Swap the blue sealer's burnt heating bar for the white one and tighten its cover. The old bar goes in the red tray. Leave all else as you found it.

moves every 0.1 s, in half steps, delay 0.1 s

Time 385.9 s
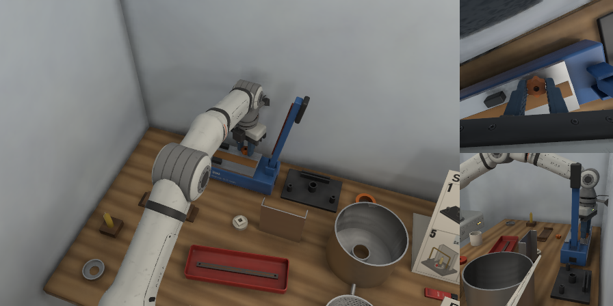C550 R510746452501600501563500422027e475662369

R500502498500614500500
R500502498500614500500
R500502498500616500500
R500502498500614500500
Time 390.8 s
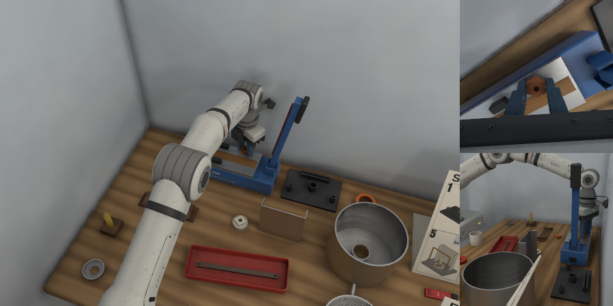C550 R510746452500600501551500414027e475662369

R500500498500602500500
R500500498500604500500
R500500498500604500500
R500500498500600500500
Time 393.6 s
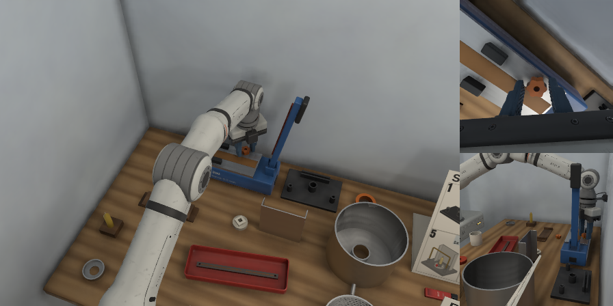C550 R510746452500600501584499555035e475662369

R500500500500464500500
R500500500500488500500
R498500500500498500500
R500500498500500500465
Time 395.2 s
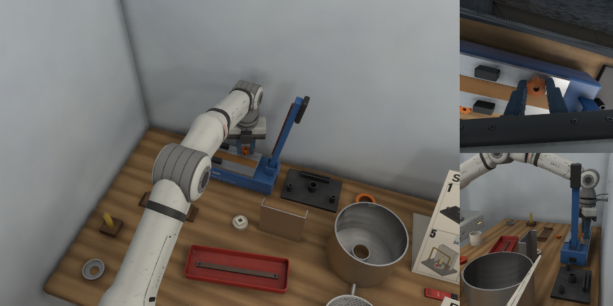C550 R510747452501600500598500479027e475663369

R500500500500602500500
R500500500500602500500
R500500500500602500500
R500500500500604500500
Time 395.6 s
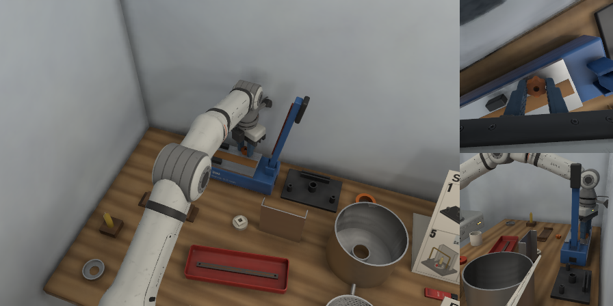C550 R510747452500600500559500419027e475663369

R500500498500604500500
R500500498500602500500
R500500498500602500500
R500500498500602500500
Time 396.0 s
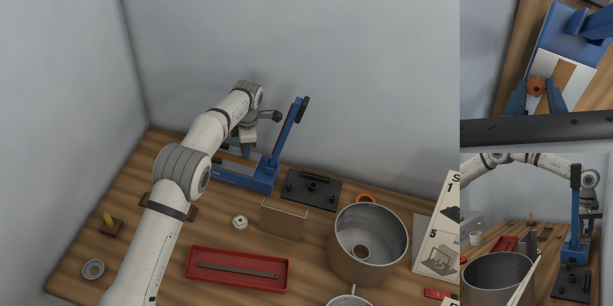C550 R510747452500600500489500401027e475663369

R500500498500600500500
R500500498500586500500
R500500498500566500510
R500500498500538500508
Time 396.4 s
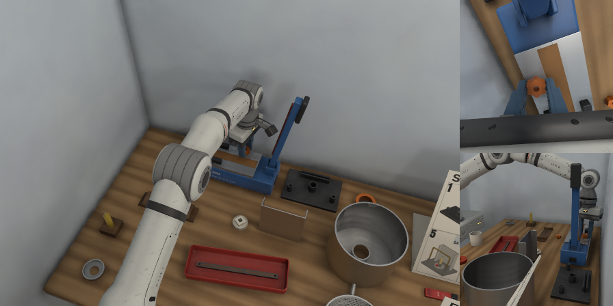C550 R510747452500600500434500425028e475663369

hold
R500498500
R500498500500492500500
R500498500500458500500
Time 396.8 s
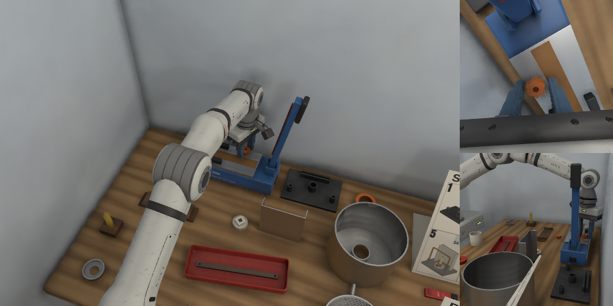C550 R510747452500600500430500428035e475663369

R500500500500422500500
R500500500500402500500
R500500500500398500500
R500498498500398500500
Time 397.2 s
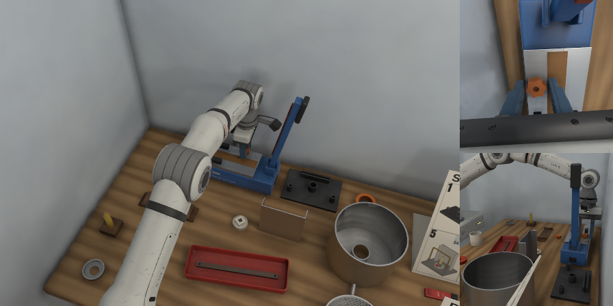C550 R510747452500600500486500401035e475663369

R500498498500398500500
R500498500500396500500
R500500500500396500500
R500500500500398500500
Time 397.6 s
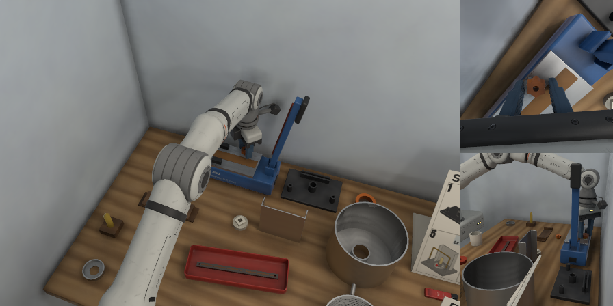C550 R510747452500600500557500418035e475663369

R500500500500398500500
R500500500500398500500
R500500498500398500500
R500498498500398500500
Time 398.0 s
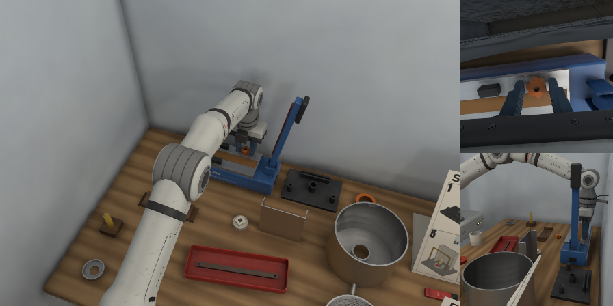C550 R510747452500600500597500477035e475662369

R500498500500398500500
R500500500500398500500
R500500500500400500500
R500500500500414500500
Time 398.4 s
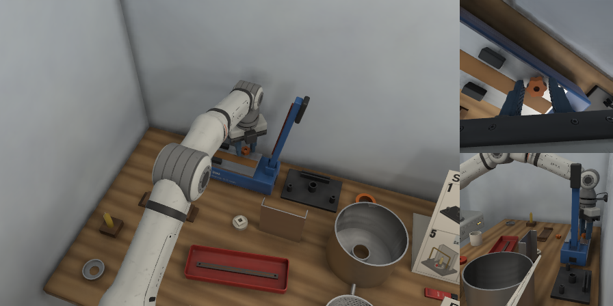C550 R510747452500600501588500548035e475662369

R500500500500434500500
R500500500500464500500
R500498498500486500500
hold
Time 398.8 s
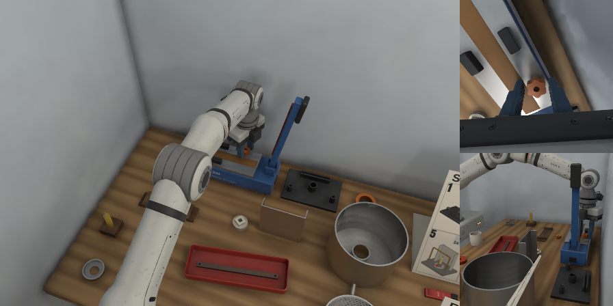C550 R510747452500600500569500573035e475663369

R500500500500500500465
hold
hold
hold
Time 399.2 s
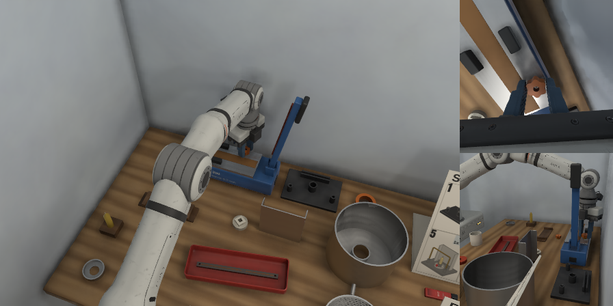C550 R510747452500600500569500573027e475663369

hold
hold
R500500498500542500500
R500500498500582500500
R500500498500602500500
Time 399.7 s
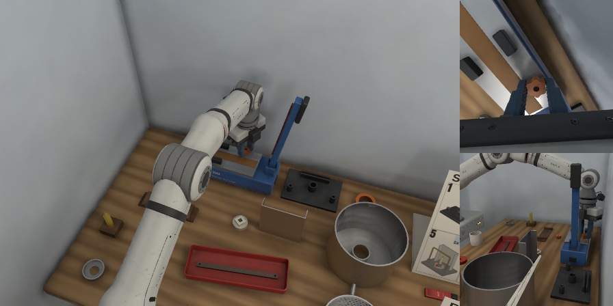C550 R510747452500600501586500551027e475663369

R500500498500602500500
R500500498500602500500
R500500498500602500500
R500500498500604500500
